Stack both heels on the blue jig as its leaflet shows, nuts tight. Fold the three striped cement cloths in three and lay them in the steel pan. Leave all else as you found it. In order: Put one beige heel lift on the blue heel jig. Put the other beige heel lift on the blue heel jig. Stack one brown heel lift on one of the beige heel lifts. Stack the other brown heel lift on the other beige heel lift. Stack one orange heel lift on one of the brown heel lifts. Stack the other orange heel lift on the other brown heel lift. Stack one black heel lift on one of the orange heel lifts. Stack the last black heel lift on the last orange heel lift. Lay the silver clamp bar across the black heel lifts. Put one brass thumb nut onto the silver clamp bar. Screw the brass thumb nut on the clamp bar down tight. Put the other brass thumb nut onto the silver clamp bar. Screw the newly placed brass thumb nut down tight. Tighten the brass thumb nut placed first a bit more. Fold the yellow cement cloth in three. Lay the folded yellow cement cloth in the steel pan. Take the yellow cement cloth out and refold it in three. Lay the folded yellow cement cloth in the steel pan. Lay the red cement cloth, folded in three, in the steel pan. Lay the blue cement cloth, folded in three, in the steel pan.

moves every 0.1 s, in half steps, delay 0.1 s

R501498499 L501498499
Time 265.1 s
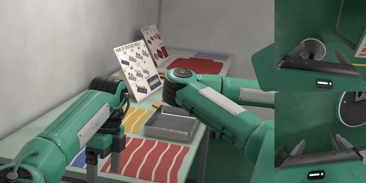C515 R630632544501600499461500408110e539574545 L489617472499600499539501592110e460584387

R501494499 L501496499
R500486497e496490496 L500488497e500490500
R500476497e496478496 L501476496e500478500
R501466496e496468499 L501464496e500468500
R503458497e496462499 L503456497e500460503
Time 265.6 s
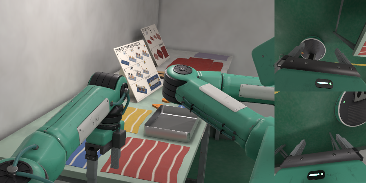C515 R630628543501600499461500408110e539570545 L489613472499600499539501592110e460579387

R501448499e496454496 L501446499e501452501
R501446499e496456496 L501446499e501454501
R500446497e496458496 L500448497e501456501
R500452497e496460496 L500454497e500458500
R501456499e496460496 L500456497e500460500
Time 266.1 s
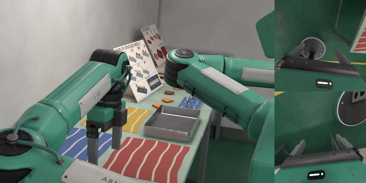C515 R630615544501600499461500408110e539560545 L488600473499600499539501592110e460569387

R503460497e497462497 L503460497e500464503
R503462497e496464499 L503462497e499464501
R500456497e494460497 L503456497e500458500
R500452497e496458496 L500452497e500456500
R501454496e496458496 L500454497e501458501
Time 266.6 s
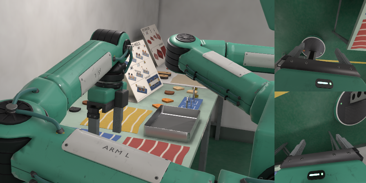C515 R630603544501600499461500408110e539546545 L488588473499600499539501592110e460555387

R503460497e497464497 L501460496e501464501
R501462499e494468497 L503462497e500466503
R501458499e494464497 L501458499e500462503
R500460497e494460497 L501460499e499462501
R501456496e496458496 L501456496e500458500
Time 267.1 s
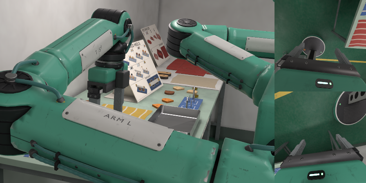C515 R630593544501600499461500408110e539538545 L488578473499600499539501592110e460547387

R501458496e496462496 L501458496e500462500
R501458499e496464496 L500458497e501462501
R501464499e494468497 L501466499e500468503
R501472499e496468499 L503472497e499470501
R501484496e496480499 L503482497e499480499
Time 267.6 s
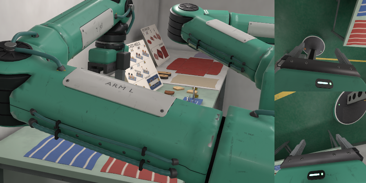C515 R630583544501600499461500408110e539527545 L488568473499600499539501592110e460536387

hold
L500498497
hold
R501496499
hold
hold
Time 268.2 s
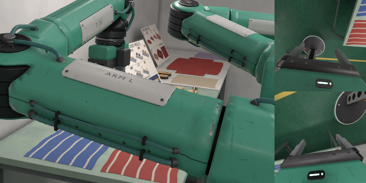C515 R630582544501600499461500408110e539525545 L488567473499600499539501592110e460533387

R498492496499498501500
R491486495493496502500
R484478493487494502500e484492482
R480468489480490503500e482482478
R476454485475488504500e479478472
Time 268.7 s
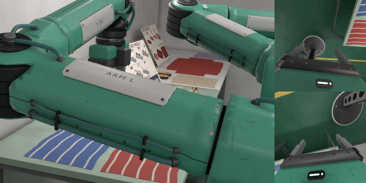C515 R628579543499600492464493407110e538524543 L488567473499600499539501592110e460533387

R475442482472488501500e475478468
R474426478467486499500e472474463
R475412474463486495500e472470457
R478396468460488490500e472470454
R481382465460492484500e472468451
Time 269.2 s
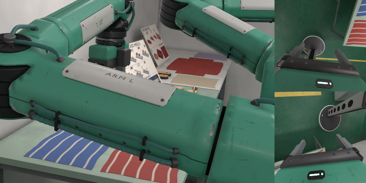C515 R621560538504593463475465410110e532516535 L488567473499600499539501592110e460534387

R482370464460494478500e475466448
R483360462461496474500e477466445
R482350461465500470500e480468445
R479348458468504467500e482470447
R478352457472506465500e484472449
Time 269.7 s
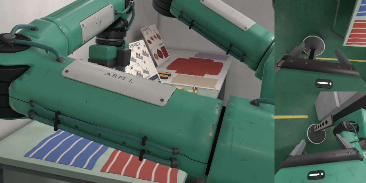C515 R614520528526570433464443426110e525504518 L488567473499600499539501592110e460533387

R475360457476508467500e486476454
R473370458481508465500e489480456
R473386458485510469500e490482461
R475406462489510473500e492488468
R479426469492508479500e494492475
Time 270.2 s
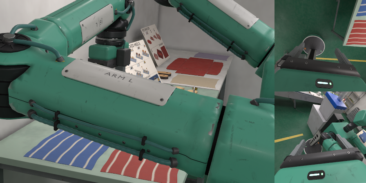C515 R607488517537549421442446439110e523498507 L488567473499600499539501592110e460533387

R487448476494506486500e495496482
R493470485495504490500e495500490
hold
hold
hold
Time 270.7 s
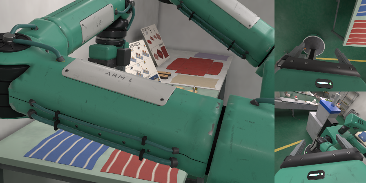C515 R604481515538544419436449442110e522497504 L488567473499600499539501592110e460533387

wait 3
R503496494
R504496493
hold
R503498494
hold
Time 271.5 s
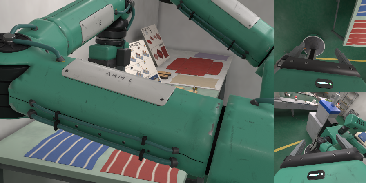C515 R605481514538544419436449442110e523496504 L488567473499600499539501592110e460533387

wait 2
R503498494
R501496490499504501500e497510509
R500494483499506501500e496518518
R498492479499510501500e498524526
R496490475499512501500e499528533
R491488469497514503500e500536541
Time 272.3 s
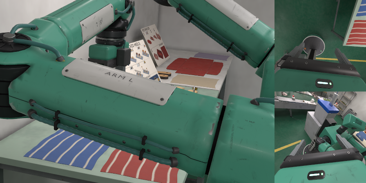C515 R604480512534543417434448446110e522499507 L488567473499600499539501592110e460533387

R485486464499516504500e500542547
R478488457500520503500e501552554
R468490453501522501500e506558558
R456492450504522501500e510566562
R442494451507522501500e515572566
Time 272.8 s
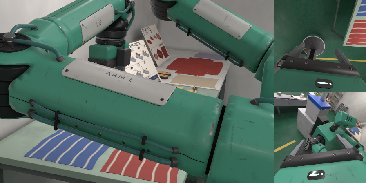C515 R597478501517545412427446458110e524513523 L489567473499600499539501592110e460533387

R429500450510524501500e522576570
R417512451513522498500e529580569
R404524456515520495500e536590570
R391540461520518494500e543592568
R385558468522516491500e553590566
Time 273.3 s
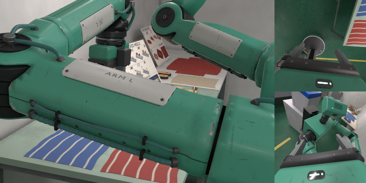C515 R578481490503554416420451465110e530529538 L489567473499600499539501592110e460533387

R385576476524512487500e560590562
R385596485525508482500e568588559
R391612490525504482500e581576557
R398622494524502484500e583564551
R407628497521504487500e585546544
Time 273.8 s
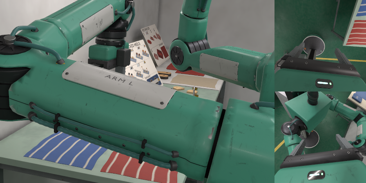C515 R548504486506571430412471463110e547551554 L488567473499600499539501592110e460534387

R408634501521508492500e582534539
R414630509523510502500e576516533
R418632519526512508500e576504530
R427634533527510512500e574496526
R440634545530506515500e576492525
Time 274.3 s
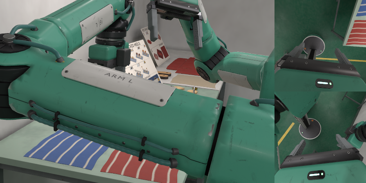C515 R522543489506585448408484463110e572558565 L488567473499600499539501592110e460533387

R455632556533502515500e571490521
R469626565531498513500e565490515
R482622568531496510500e563492512
R495614569530492509500e560494510
R508602568528490505500e554490507
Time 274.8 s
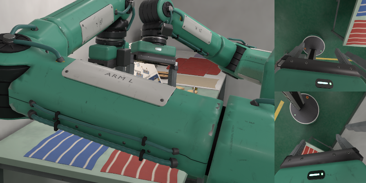C515 R514576504499595470411486458110e587556569 L488567473499600499539501592110e460534387

R517592563527488504500e548494504
R521582556523486502500e544496503
R524572550520486499500e537496502
R525560543517488500500e533494501
R524548533514490500500e525498499
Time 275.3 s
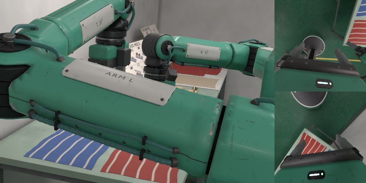C515 R519602522499600492418495443110e602554570 L488567473499600499539501592110e460533387

R520536525511492500500e520500499
R516526518508494500500e514500500
R512514511506496500500
R506504503
R503500500
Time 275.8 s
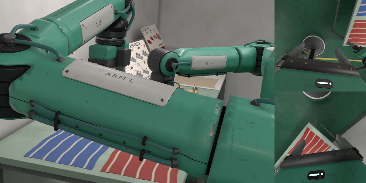C515 R523610527500600500421500438110e606554570 L488567473499600499539501592110e460533387

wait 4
R500496497
hold
hold
R501498499
B500498500
B500493500
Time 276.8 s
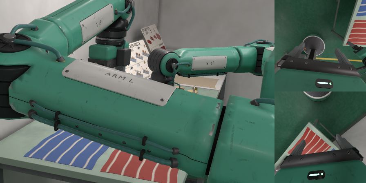C515 R523610528500600500421500438110e607554570 L488567473499600499539501592110e460533387

R501498499 B501486500
B501479500
B501473500
B502467500
L503498497 B502460500
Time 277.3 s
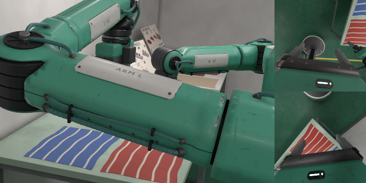C515 R527610539500600500421500438110e611554582 L493567484499600499539501592110e464533399

B502454500
B503449499
B503445499
B503440500
B503436500
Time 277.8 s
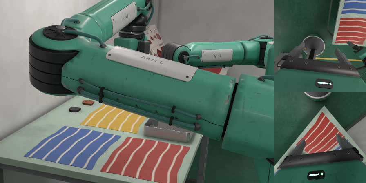C515 R536610562500600500421500438110e618554602 L501567507500600499539501592110e471533419

B503434499
B503431499
B503430500
B504429500
B504429500
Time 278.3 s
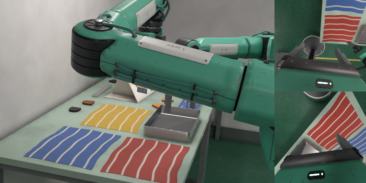C515 R550610600500600500421500438110e633554643 L515567545499600499539501592110e486533460

B504431499
B503432499
B503434500
B503435500
B503439500
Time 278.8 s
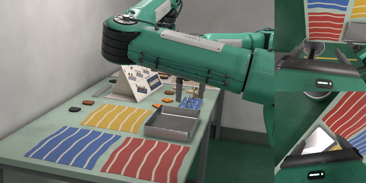C515 R562610635500600500421500439110e646554677 L528567580499600499539501592110e499533494

B503443500
B503449499
B502453499
B502458500
B502464500
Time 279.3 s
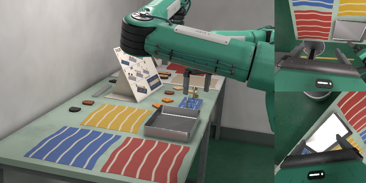C515 R571610658500600500421500439110e654554698 L536567603499600499539501592110e506533516

B501471500
B501478500
B501484500
B501491500
B500496500
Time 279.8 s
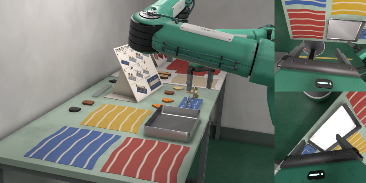C515 R575610671500600500421500439110e659554713 L541567616499600499539501592110e511533530

B502495500
B504489500
B507482500
B510475500
B513469500
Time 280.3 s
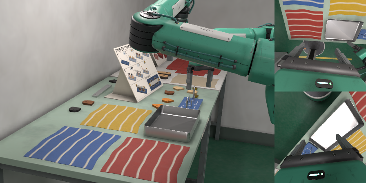C515 R576610676500600500421500439110e660554717 L541567621499600500539501592110e512533535

B514463500
B516458500
B518453500
B520447500
B522443500
